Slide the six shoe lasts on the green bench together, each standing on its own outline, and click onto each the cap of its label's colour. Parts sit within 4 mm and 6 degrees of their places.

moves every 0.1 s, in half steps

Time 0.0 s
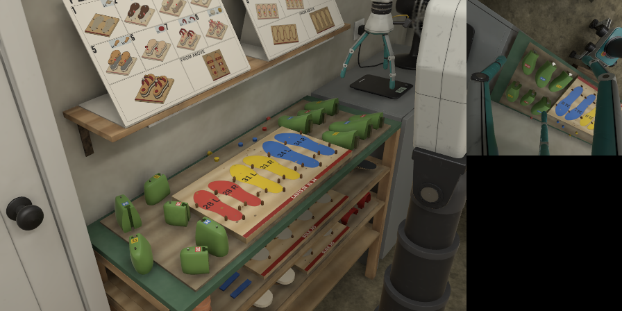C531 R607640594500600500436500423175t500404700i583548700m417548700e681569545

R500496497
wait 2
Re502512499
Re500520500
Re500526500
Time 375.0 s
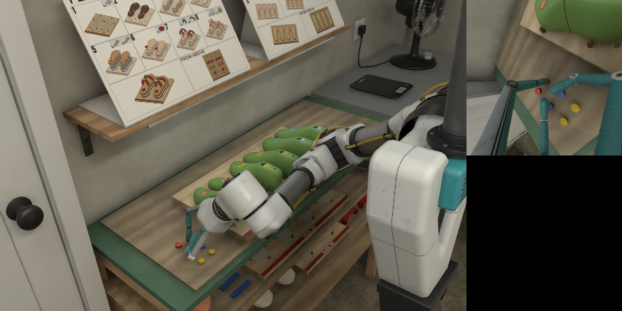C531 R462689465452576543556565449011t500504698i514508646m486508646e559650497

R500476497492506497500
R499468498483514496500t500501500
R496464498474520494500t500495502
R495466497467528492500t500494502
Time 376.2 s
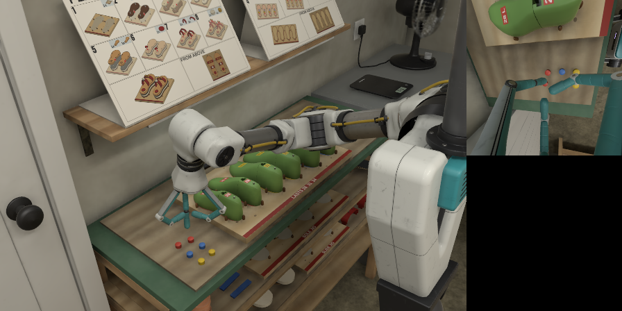C531 R462679463487598512520515403009t500500699i514508646m486508646e546636499

R493478498471542478500e473422521
R495482497479532481500e480434517
R496486498484524487500e486452512
R499492498491514492500
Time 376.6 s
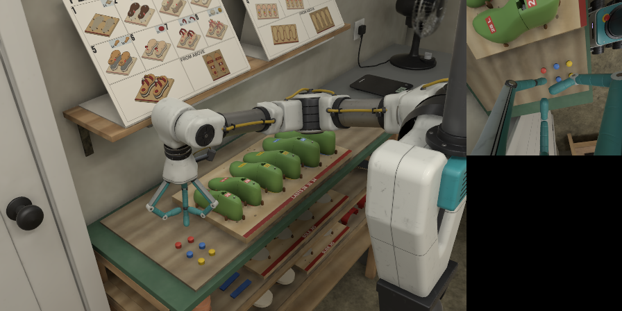C531 R462676462498600502504502400009t500500699i514508646m486508646e542625502

hold
hold
hold
hold
Rt500495502i502501506m499501506
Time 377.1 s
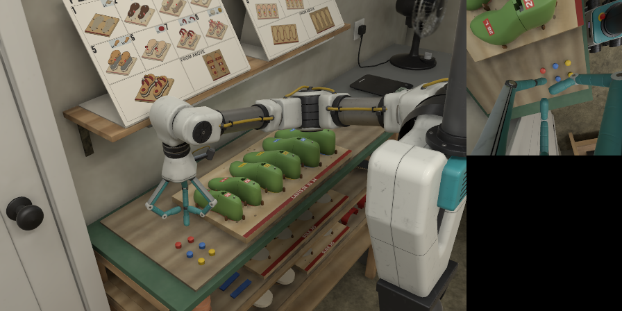C531 R462676462500600500501500400008t500500699i514508646m486508646e542623502

Rt500472507i513507528m487507528
R500498497t500446508i539522549m462522549
Rt500421500i556532545m444532545
Rt500447497i548528524m452528524
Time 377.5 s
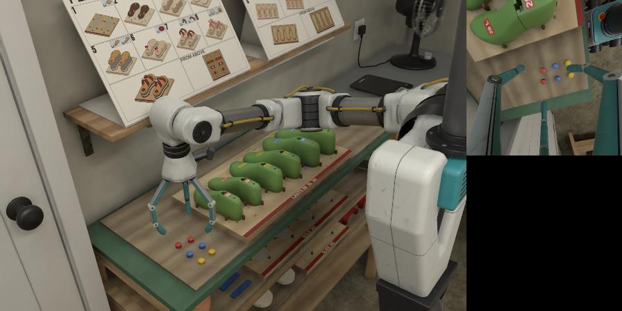C531 R462676462500600500501500400131t500429706i563536699m437536699e542623502

Rt500461492
Rt500483495i513507499m487507499
Ri507504499m493504499
hold
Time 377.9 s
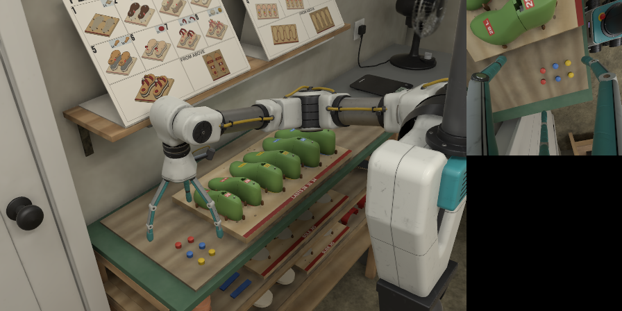C531 R462676462500600500501500400175t500404700i583548699m417548699e542623502

Rt500505500i494497500m506497500
Rt500511500i489494500m511494500e500488506
R499500498t500511500i490494500m510494500
Rt500511500i491495500m509495500
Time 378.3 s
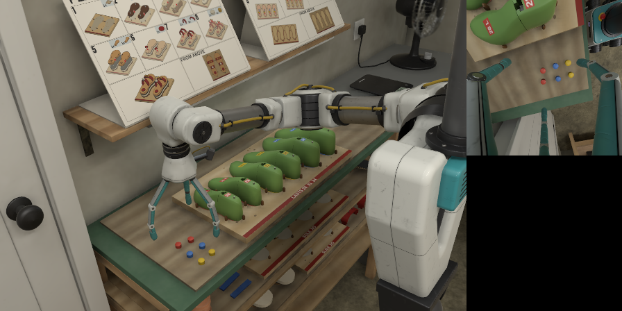C531 R462676462500600500501500400154t500416700i572542700m428542700e542622503

Rt500511500i490494500m510494500
R500498497t500511500i490494500m510494500
Rt500511500i490494500m510494500
Rt500511500i490494500m510494500
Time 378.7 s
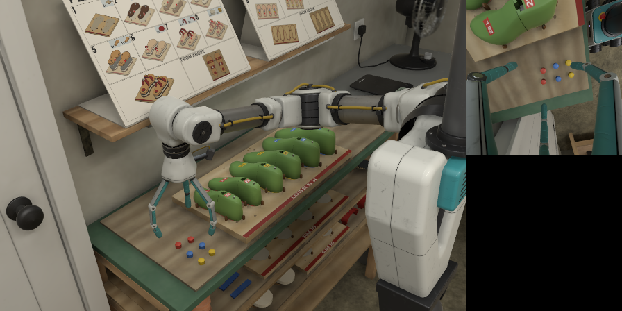C531 R462676462500600500501500400125t500430700i560534700m441534700e542622503

Rt500511500i490494500m510494500
Rt500511500i490494500m510494500
Rt500511500i490494500m510494500
Rt500511500i490494500m510494500
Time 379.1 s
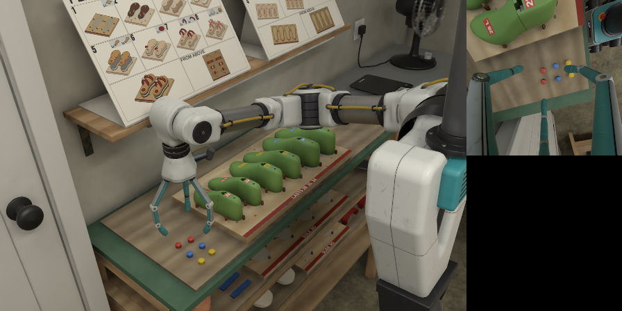C531 R462676462500600500501500400099t500443700i548528700m452528700e542622503

Rt500511500i490494500m510494500
Rt500512498i489494493m510494493
Rt500512488i489494484m511494484
Rt500512478i490494474m510494474
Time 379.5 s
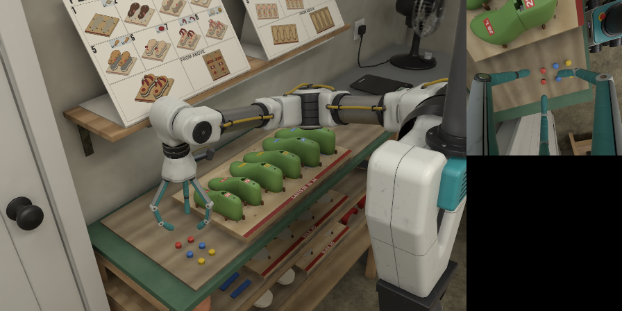C531 R462676462500600500501500400061t500461692i531518688m469518688e542622503

Rt500512471i491495475m510495475
Rt500511480i492495484m508495484
Rt500511490i492495494m508495494
Rt500505499i498499499m502499499
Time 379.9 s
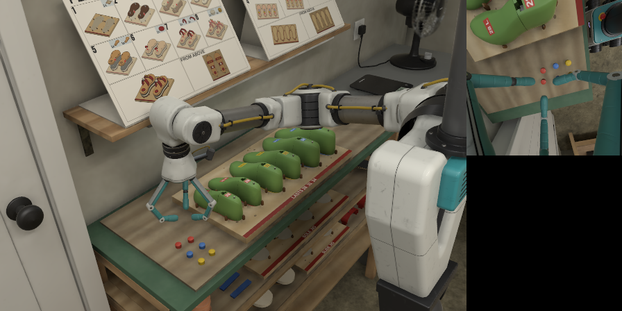C531 R462676462500600500501500400035t500476668i521511668m479511668e542622503

Rt500501498i494497498m506497498
Rt500502500i498499500m502499500
Rt500503499i498499499m502499499
Rt500507498i496498498m504498498
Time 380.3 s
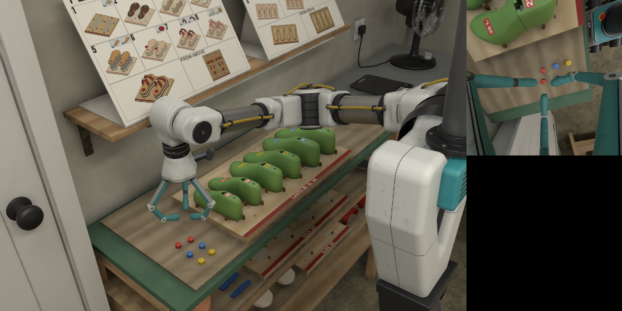C531 R462676462500600500501500400029t500478667i518510667m482510667e542622503

Rt500501501i499499501m501499501
Rt500501500i498499500m502499500
Rt500504498i495497498m505497498e501490504
R500502497t500500501i501501501m499500501
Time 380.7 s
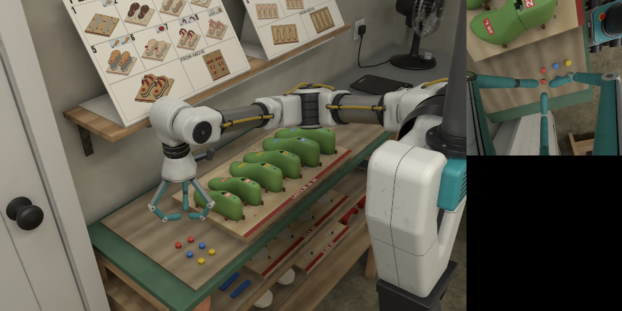C531 R462676462500600500501500400019t500483665i513508665m487508665e542622503

R499504498t500499501e502484506
R499508498
R497506500
R497508500m500501500
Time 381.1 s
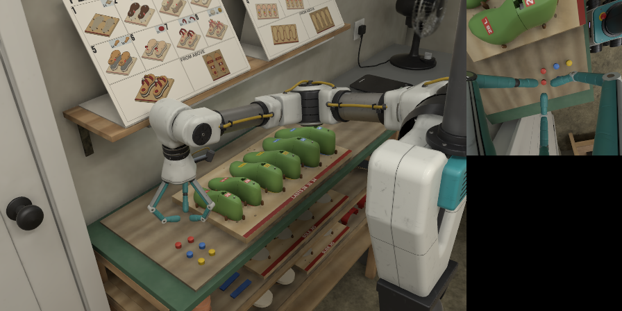C531 R461678463500600500501500400026t500481667i517510668m483509668e542620503

R497508500
R497510500
R499508498
R499508498
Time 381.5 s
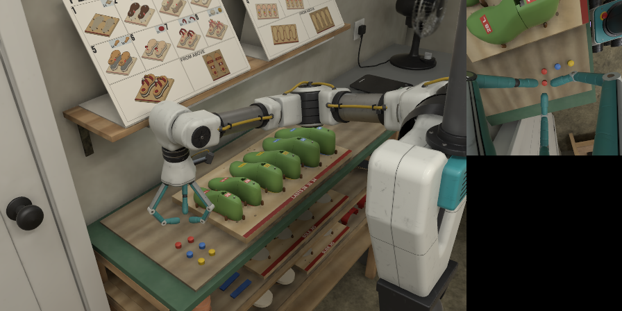C531 R461679463500600500501500400026t500481667i517510668m483510668e542620503

R499508498
R497510500
R498510501
R498508501
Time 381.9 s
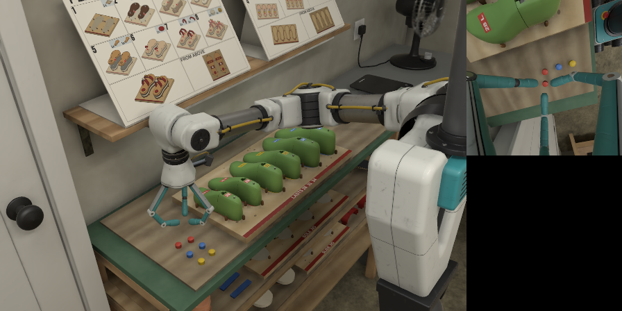C531 R460681463500600500501500400026t500481667i517510668m483510668e542621503

R500508500
R499508498
R499510498
R497508500
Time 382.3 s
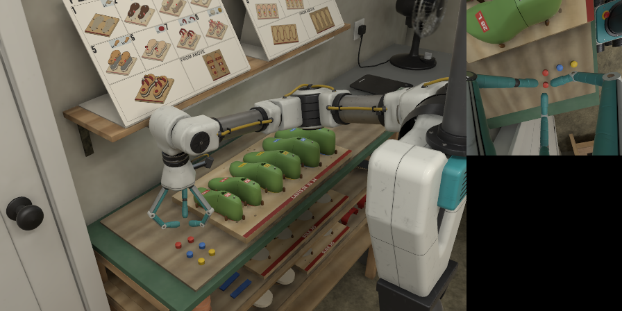C531 R460683464500600500501500400026t500481667i517510668m483510668e543622503

R497508500
R497508500
R497508500
R497508500
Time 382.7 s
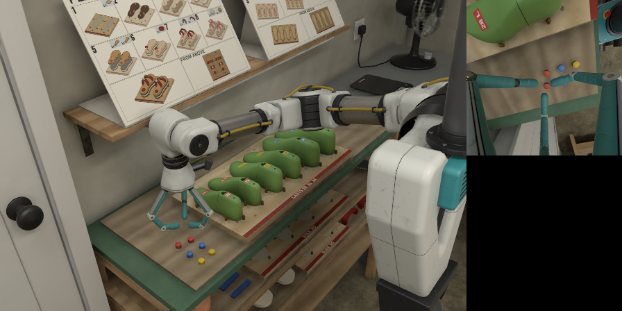C531 R460684464500600500501500400026t500481667i517510668m483510668e543623503

R497508500
R499510498
R499510498
R500510500
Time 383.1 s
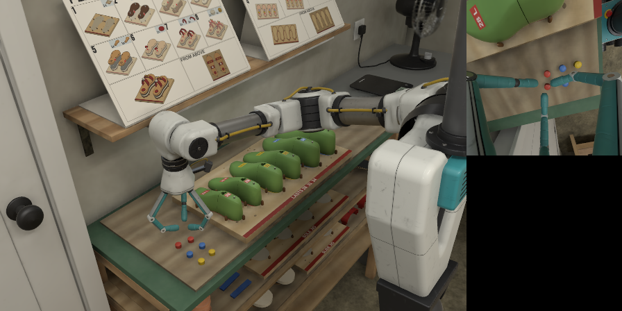C531 R459686464500600500501500400026t500481667i517510668m483510668e543623502

R498508501
R498508501
R497508500
R499508498
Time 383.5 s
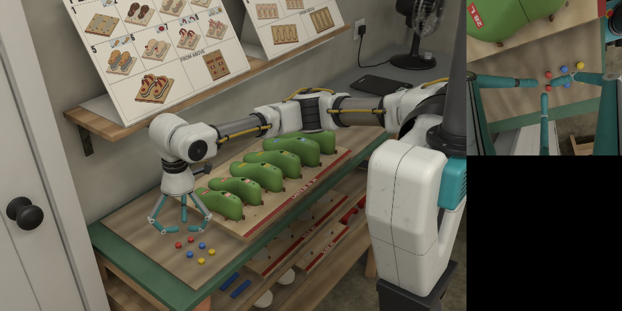C531 R459688465500600500501500400026t500481667i517510668m483510668e543624502

R499508498
R497508500
R497510500
R497510500
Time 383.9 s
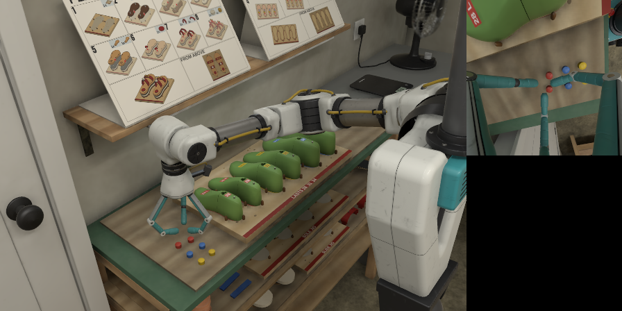C531 R459689465500600500501500400026t500481667i517510668m483510668e543625502

R497508500
R497508500
R497508500
R500508500
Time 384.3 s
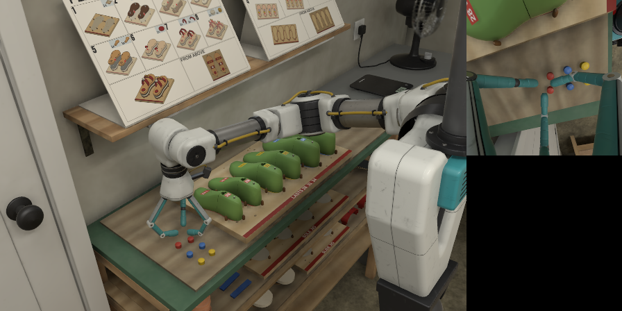C531 R458691465500600500501500400026t500481667i517510668m483510668e543626501

R500508500
R500508500
R499506498
R499504498
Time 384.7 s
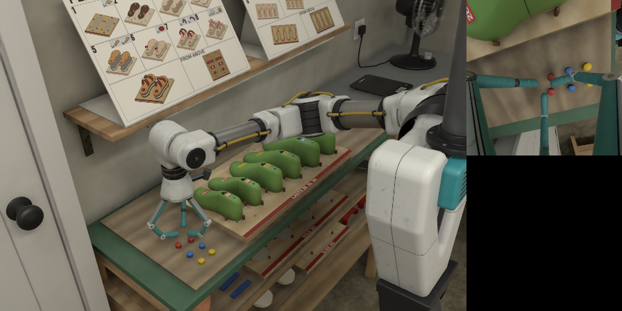C531 R458693466500600500501500400026t500481667i517510668m483510668e543626501

hold
hold
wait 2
R500500497500492500500
R503500497500482500500
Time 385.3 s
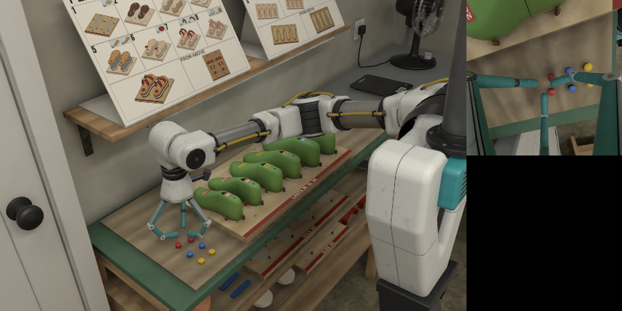C531 R458693466500600500502500400026t500481667i517510668m483510668e543626501

R505502496500464500500
R507504496500448500500
R509504495500436500500
R512506495500428500500
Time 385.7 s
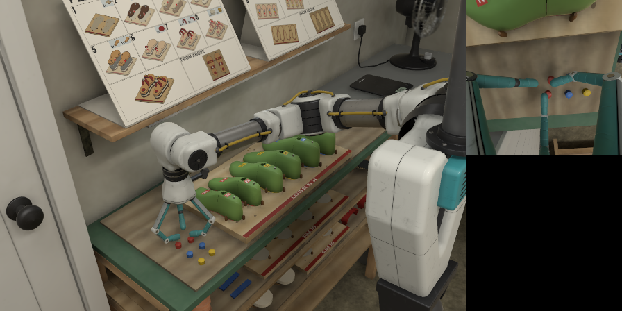C531 R459694466500600500522500402026t500481667i517510668m483510668e543625502

R512506495500426500500
R510508494500426500500
R509510495500434500500
R509514495502446499500
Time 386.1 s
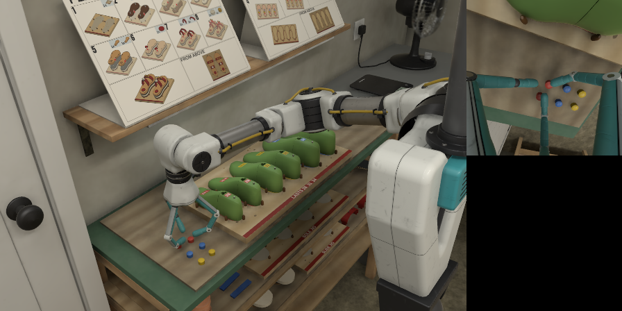C531 R460695465500600500558500419026t500481667i517510668m483510668e544624503

R507518496502464499500
R503520497500480500500
R500516497
R500512497t500502501i497498500m503498500
